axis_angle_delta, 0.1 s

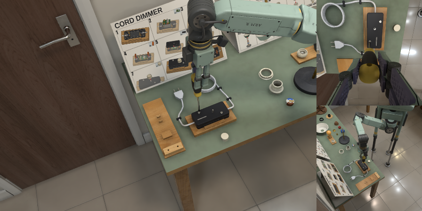R 669 -209 240, 6 4 -100, -69 72 -1, 31. Base. Camera 437 365 966, 35 -48 -80, -91 -40 -15

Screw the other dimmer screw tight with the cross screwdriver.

position: 0.2 0.0 0.0; rotation: -0.01 0.00 1.00 24.4; gripper: 0.0
